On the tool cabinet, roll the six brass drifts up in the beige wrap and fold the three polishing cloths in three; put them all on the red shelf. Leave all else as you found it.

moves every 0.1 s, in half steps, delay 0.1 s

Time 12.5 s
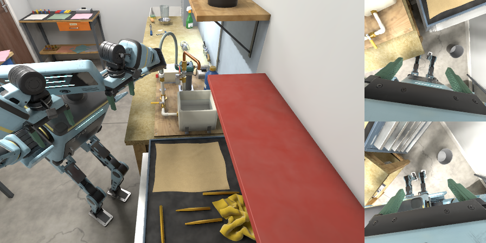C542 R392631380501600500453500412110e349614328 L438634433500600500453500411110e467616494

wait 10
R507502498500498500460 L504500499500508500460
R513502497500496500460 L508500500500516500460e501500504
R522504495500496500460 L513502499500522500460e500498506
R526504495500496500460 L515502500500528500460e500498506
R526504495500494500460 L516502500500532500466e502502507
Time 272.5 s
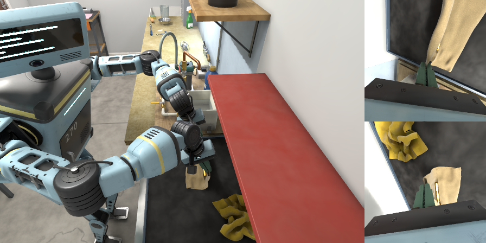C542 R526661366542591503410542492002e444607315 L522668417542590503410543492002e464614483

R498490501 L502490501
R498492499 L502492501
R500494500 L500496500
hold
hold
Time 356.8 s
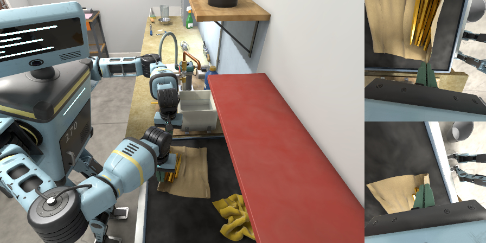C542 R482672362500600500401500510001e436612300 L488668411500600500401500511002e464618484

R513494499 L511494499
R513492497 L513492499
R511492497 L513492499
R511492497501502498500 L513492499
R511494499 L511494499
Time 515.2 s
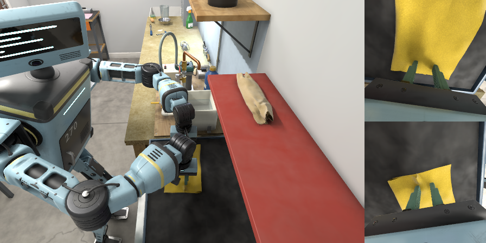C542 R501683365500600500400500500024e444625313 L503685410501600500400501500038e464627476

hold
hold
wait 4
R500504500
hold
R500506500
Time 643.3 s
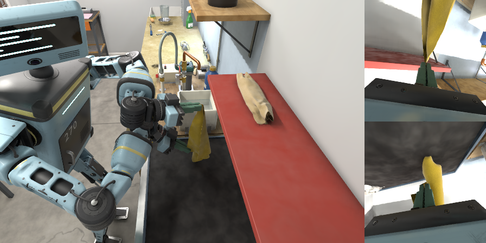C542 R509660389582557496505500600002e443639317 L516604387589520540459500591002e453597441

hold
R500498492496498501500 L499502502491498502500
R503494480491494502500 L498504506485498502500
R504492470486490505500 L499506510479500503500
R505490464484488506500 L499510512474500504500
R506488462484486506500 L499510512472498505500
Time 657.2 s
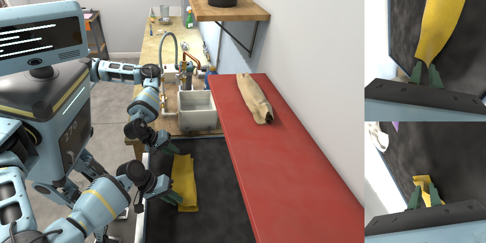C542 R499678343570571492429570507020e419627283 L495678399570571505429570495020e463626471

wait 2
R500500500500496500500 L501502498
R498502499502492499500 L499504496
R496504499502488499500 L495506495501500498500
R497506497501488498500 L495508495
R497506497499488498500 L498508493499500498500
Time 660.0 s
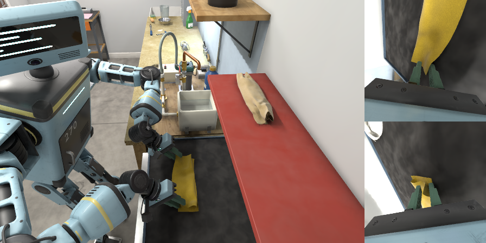C542 R501681342567574505426567495020e416627281 L498682396567574505426567494020e463629469

hold
hold
hold
R500500500500500500480 L500500500500500500480
hold
hold
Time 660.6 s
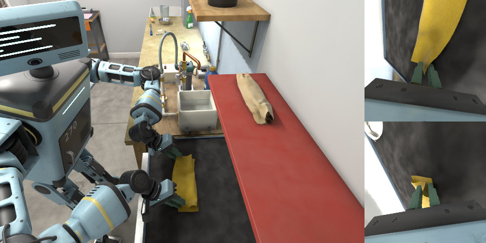C542 R502681342567574505426567495002e416627281 L498682396567574505426567494003e463629469

hold
hold
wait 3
R498498499501500504500
R497496497500500508500
R495492497499500510500
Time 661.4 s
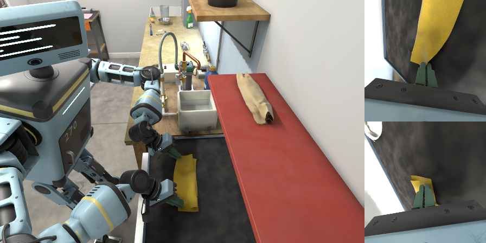C542 R501680342565576505424565495002e416626281 L498682396567574505426567494002e463629469

R491494496498500514500
R489496493498500516500
R489498493499500518500e507480504
R491498496500500515500
R495498497499500510500
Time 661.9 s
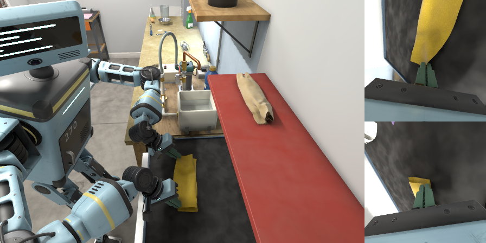C542 R499679341554584504416554494002e417622282 L498682396567574505426567494002e463629469

hold
hold
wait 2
R500500500500500500518
hold
hold
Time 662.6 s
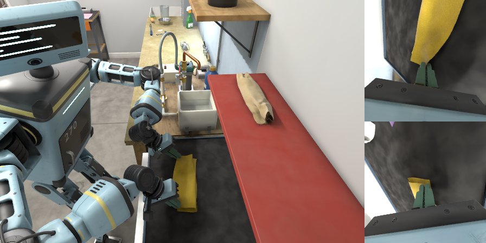C542 R499679340553585504415553494014e418622282 L498682396567574505426567494002e463629469

hold
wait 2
R499502502
R497504503499498504500
R497506503
R499508504499500504500
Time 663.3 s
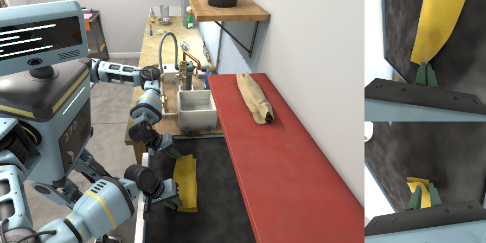C542 R498680341551586504414551493020e418622282 L498682396567574505426567494002e463629469

R499510504
R499506502
hold
hold
R500502500
hold
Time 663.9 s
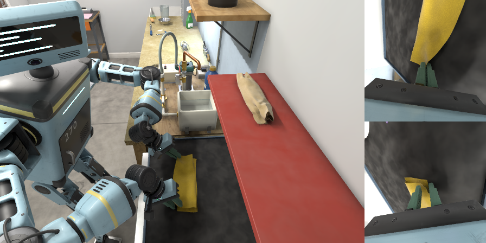C542 R498682341550587503414550494020e419622283 L498682396567574505426567494002e463629469

R500504500
R500504500
R500506500
hold
R500500500
hold
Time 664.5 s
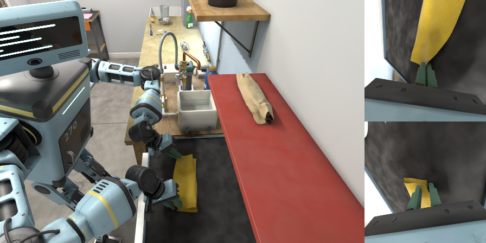C542 R498682341550587503414550494020e419623283 L498682396567574505426567494002e463629469

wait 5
R504500501
R506502502
R510502503
R510502503
R510504503
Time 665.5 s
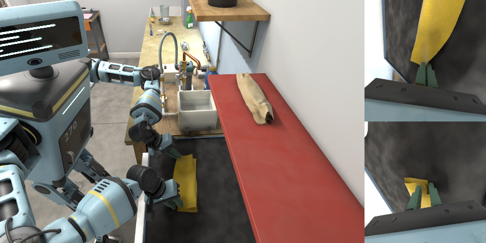C542 R499682342550587503414550494020e420623284 L498681396567574505426567494002e463629469

R510502503
R512502501
R512502501
hold
hold
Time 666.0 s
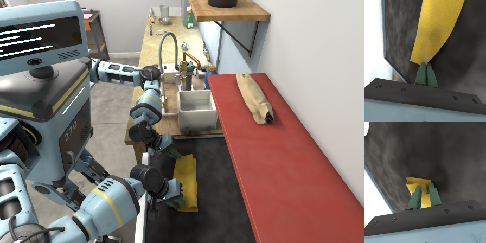C542 R501682342550587503414550494020e421623285 L498682396567574505426567494002e463629469

hold
R494496500501500498516
R486488498502502499500
R486482498504508499500
R487482501509514498500
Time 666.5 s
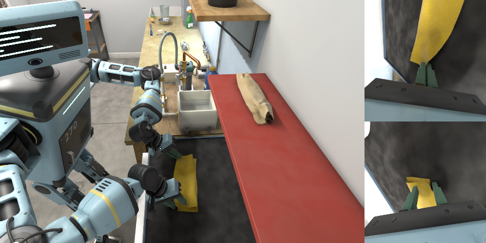C542 R499680342550586504414551497036e420622283 L498681396567574505426567494002e463629469

R493486504513520497500
R497492503517526498500
R499494502519530499500
R499494502519532499500
R501494504519530497500
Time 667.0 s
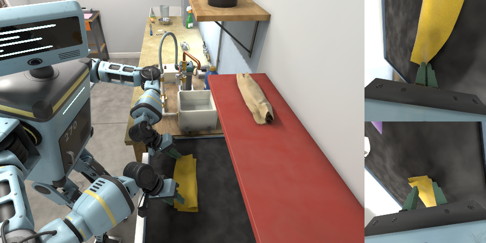C542 R498677343553585504417550526036e418623282 L498682396567574505426567494002e463629469

R503492505519530497500
R501494504519530497500
R501494504519530497500
R503496503519530497500
R503498503519530497500e500502500
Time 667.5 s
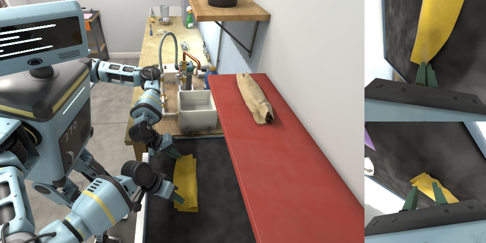C542 R499676344557582505431545557036e417626282 L498681396567574505426567494002e463629469

R503500505519528499500
R505498505521528499500
R505500503521528497500
R505502503521528497500
R505502505521528497500
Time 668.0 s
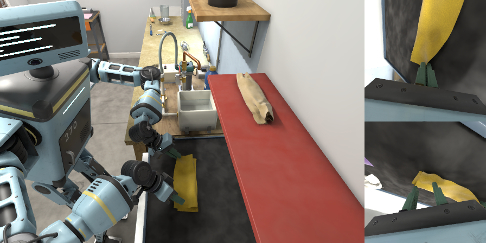C542 R500676345559580505450531581036e418628282 L498682396567574505426567494002e463629469

R505502505521528497500
R505504505521528497500
R507506504521528497500
R507506504521528497500
R507504504521528497500
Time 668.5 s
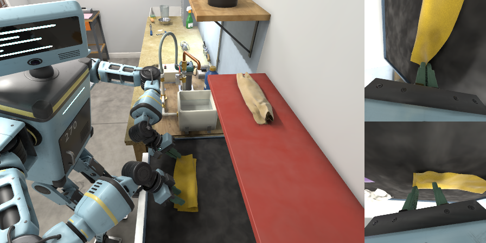C542 R501677346563578505474514596036e418632283 L498682396567574505426567494002e463629469

R505504503519526499500
R506502502515522498500e503504503
R504504501511516499500
R501502502509510498500
hold
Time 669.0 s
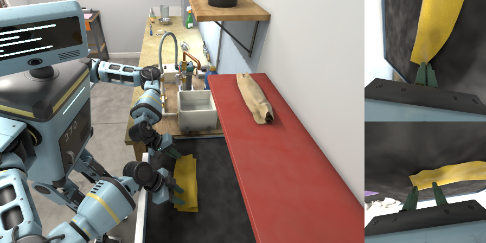C542 R502678347565576505492500600036e418634284 L498682396567574505426567494002e463629469

R500500500
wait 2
R500504500
R499508502
R501512504499502502500
R501514504
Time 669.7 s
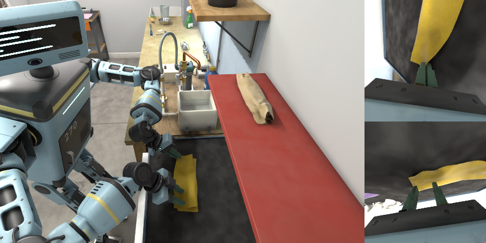C542 R502679347565576505493500600036e419635284 L498682396567574505426567494002e463629469

R501512502
R499508502
hold
R500502500
hold
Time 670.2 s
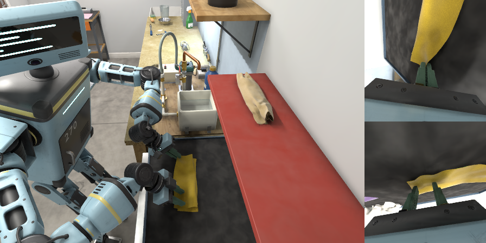C542 R503681348564577504494500600036e419636285 L498682396567574505426567494002e463629469

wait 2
R500502500
R500504500
R500504500
R500504500
R500504500
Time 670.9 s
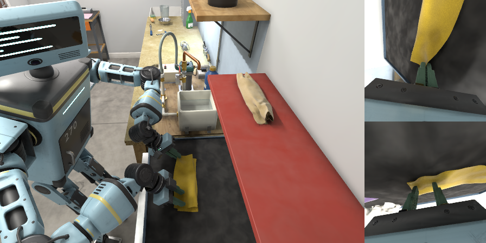C542 R503682348564577504494500600036e419636285 L498682396567574505426567494002e463629469

R500506500
hold
R500504500
R500504500
R500506500
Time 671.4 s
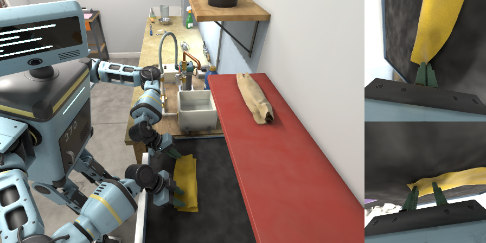C542 R503683348564576504494500600036e419636285 L498681396567574505426567494002e463629469

R500500500
hold
hold
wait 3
R500502500500500500495
R499504502
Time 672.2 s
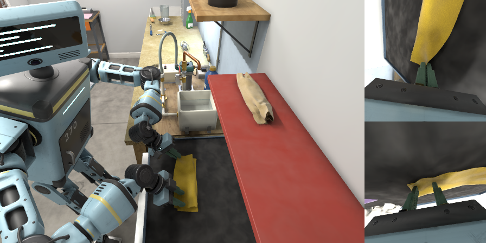C542 R503683348564577504494500600033e419637285 L498682396567574505426567494002e463629469

R499504504
R499506504
hold
hold
R499506502501500502493
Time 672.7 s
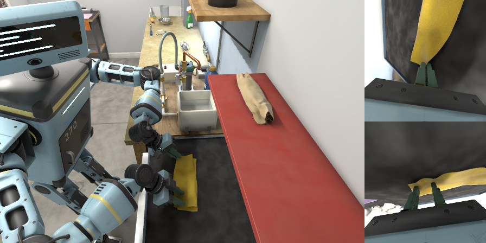C542 R503683348565576504494500600031e419637285 L498682396567574505426567494002e463629469

R499506504
R499508504
R499508504
hold
hold
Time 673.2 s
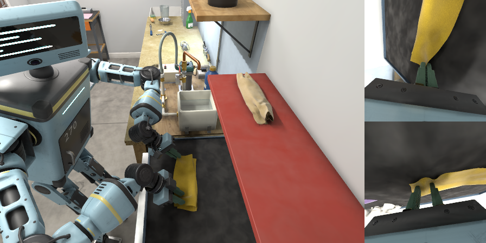C542 R503683349564576504494500600024e419637285 L498682396567574505426567494002e463629469

R499508502499498502495
hold
R499506504
R498508506501500502497
hold
R499506502
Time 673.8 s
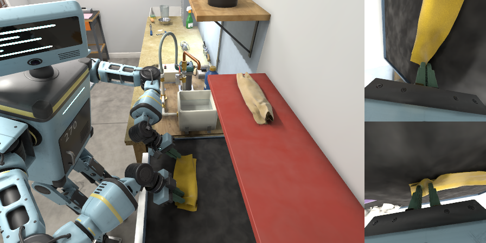C542 R503683349564577504493500600017e420637286 L498682396567574505426567494002e463629469

hold
R499506502500500500500
hold
R499506502499500502505
hold
hold
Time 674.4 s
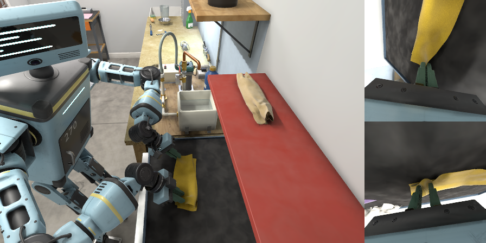C542 R503683350564577504493500600022e420637286 L498681396567574505426567494002e463629469

R500506500502500501497
R500506500502500501490
R499508502
R498508506499500502500
hold
